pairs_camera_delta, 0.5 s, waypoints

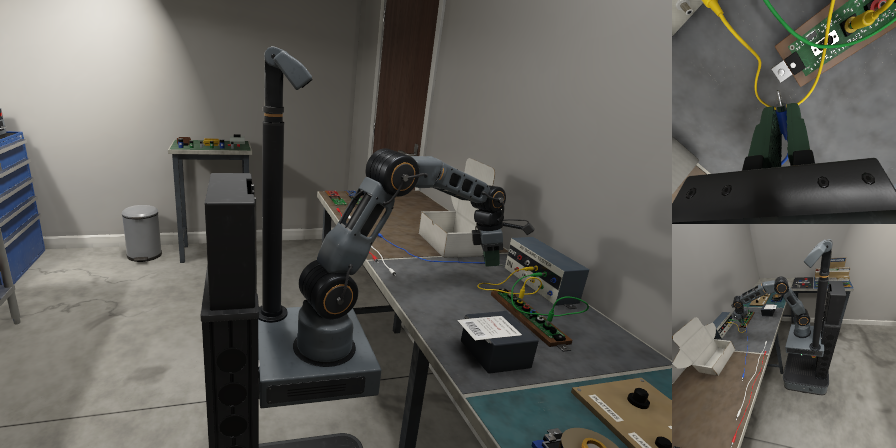R 448 104 1232, 17 93 31, -18 34 -92, 10. Base. Camera 598, 6 -94 -35

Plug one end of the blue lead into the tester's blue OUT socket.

position x=+96 y=+25 z=-49 rotation rx=+0.9 ry=-21.2 rz=-8.4 grip=-10 | base forward=+0 left=+0 turn_left=+0.0
